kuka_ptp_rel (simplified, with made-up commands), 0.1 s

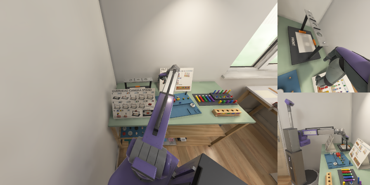R joints 72 93 261 35 -80 -71, 385 -699 1026, 0 0 -100, 100 -6 0, 32, tips 15 14 122, 15 85 123, 6 36 87, -9 31 78, -19 32 70. Torso joints 683. Base. Head -49 44. Camera 10 107 1668, 48 -54 -69, -75 -66 0

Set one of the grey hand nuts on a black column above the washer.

PTP_REL {A1 1.37, A2 -1.01, A3 6.6, A4 0.45, A5 -1.77, A6 -3.94}
GRIP(24.7)
SET_thumb({thumb_x 0.2, thumb_y 2.2, thumb_z 0.0})
